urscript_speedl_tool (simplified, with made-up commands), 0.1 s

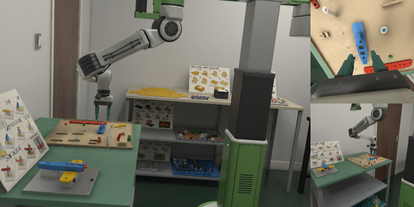R -256 454 1784, 0 100 0, -100 0 -2, 51. Base. Camera 528, 1 20 98, 100 -7 0

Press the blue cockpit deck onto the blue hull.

speedl(in_tool([0.003, 0.000, 0.081, 0.00, 0.00, 0.00]), a=5)
rq_move(116)
set_base([0.000, 0.000, 0.00])
